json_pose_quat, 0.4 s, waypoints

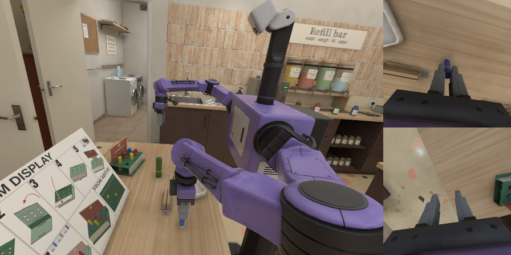R 479 -345 156, 0 0 -100, 17 98 0, 34. L 327 218 62, 0 0 -100, -8 100 0, 15. Base. Camera 349 645 512, -5 -93 -36, -100 2 9
{"right": {"position": [0.479, -0.345, 0.156], "rotation": [0.001, 0.087, 0.996, -0.001], "gripper": 0.034}, "left": {"position": [0.327, 0.218, 0.062], "rotation": [0.001, -0.042, 0.999, 0.001], "gripper": 0.015}, "base": [0.000, 0.000, 0.000]}

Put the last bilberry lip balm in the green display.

{"left": {"position": [0.344, 0.201, 0.117], "rotation": [0.003, -0.041, 0.999, -0.001], "gripper": 0.000}, "base": [0.000, 0.000, 0.001]}
